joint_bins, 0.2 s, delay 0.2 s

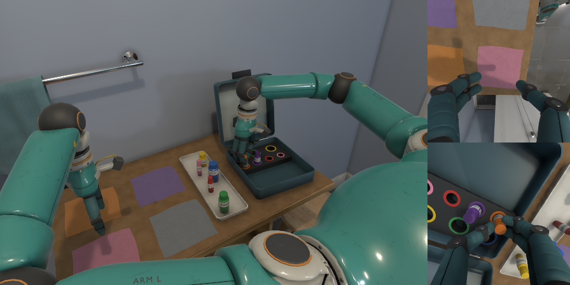R joints 125 51 -71 95 99 -93 -36, 530 -51 58, -1 5 -100, -31 95 5, 9, tips 0 -14 145, 12 13 146, -12 12 147. L joints 117 104 -64 101 -73 104 -157, 472 419 140, 0 1 -100, -99 11 0, 59, tips 0 39 145, 12 -38 147, -12 -38 146. Torso joints 270. Camera -40 427 593, 71 -45 -54, -56 -83 -5

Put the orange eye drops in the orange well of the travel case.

128 128 128 128 128 128 128 28 128 124 129 128 133 129 128 132 129 128 128 128 128 128 128 128 121 128 128 128 128 128 128 128 128 128 128
